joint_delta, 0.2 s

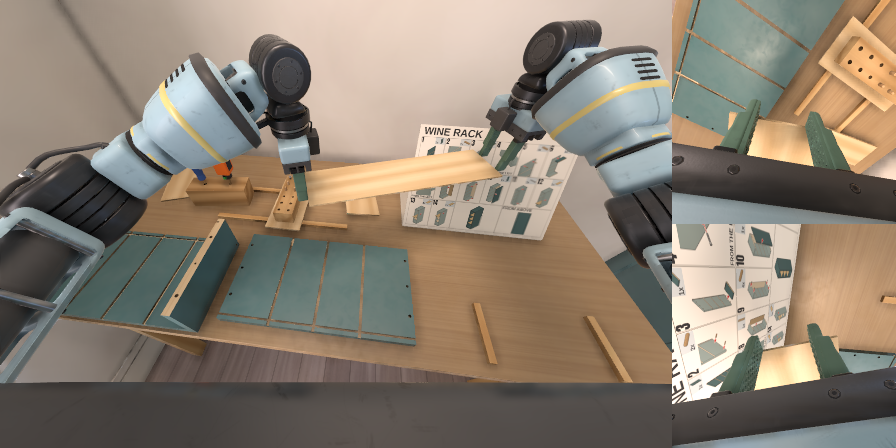R joints 106 31 -48 52 58 -113 -90, 644 -370 257, -1 -1 -100, -98 -21 1, 49. L joints 108 17 -66 82 80 -109 -16, 549 74 253, 0 -2 -100, 98 21 -1, 50. Torso joints 419. Base. Head 0 50. Camera 185 0 562, 64 0 -77, 0 -100 0

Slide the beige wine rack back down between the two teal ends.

R498493508501516497503501 L498494507503501517503499 B506534529
